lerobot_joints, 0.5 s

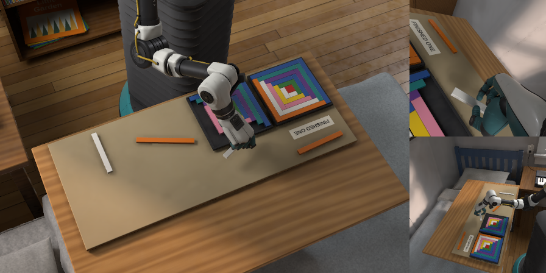R joints 17 23 101 20 -79 7, 522 -351 63, 0 1 -100, 100 -5 0, 5, tips 18 32 107, 18 59 108, 6 45 62, -10 43 56, -22 42 51. Torso joints 347. Base. Camera 936 -1133 1563, -29 42 -86, 78 63 4
{"j1.pos": 17.0, "j2.pos": 22.7, "j3.pos": 101.4, "j4.pos": 20.0, "j5.pos": -78.7, "j6.pos": 7.0, "grip.pos": 5, "thumb_x.pos": 17.7, "thumb_y.pos": 32.4, "thumb_z.pos": 106.8, "index_x.pos": 18.5, "index_y.pos": 59.2, "index_z.pos": 108.5, "middle_x.pos": 6.5, "middle_y.pos": 45.0, "middle_z.pos": 62.4, "ring_x.pos": -9.9, "ring_y.pos": 42.5, "ring_z.pos": 55.8, "little_x.pos": -21.9, "little_y.pos": 41.7, "little_z.pos": 50.8, "t1.pos": 346.9, "forward.pos": 0.0, "left.pos": 0.0, "turn_left.pos": 0.0}

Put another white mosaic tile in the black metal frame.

{"j1.pos": 17.8, "j2.pos": 17.8, "j3.pos": 101.3, "j4.pos": 11.1, "j5.pos": -80.1, "j6.pos": 11.5, "grip.pos": 1, "thumb_x.pos": 18.0, "thumb_y.pos": 37.6, "thumb_z.pos": 103.8, "index_x.pos": 19.6, "index_y.pos": 52.3, "index_z.pos": 105.1, "middle_x.pos": 6.5, "middle_y.pos": 45.0, "middle_z.pos": 62.3, "ring_x.pos": -10.0, "ring_y.pos": 42.4, "ring_z.pos": 56.0, "little_x.pos": -21.5, "little_y.pos": 41.7, "little_z.pos": 50.8, "t1.pos": 346.9, "forward.pos": 0.0, "left.pos": 0.1, "turn_left.pos": 0.0}
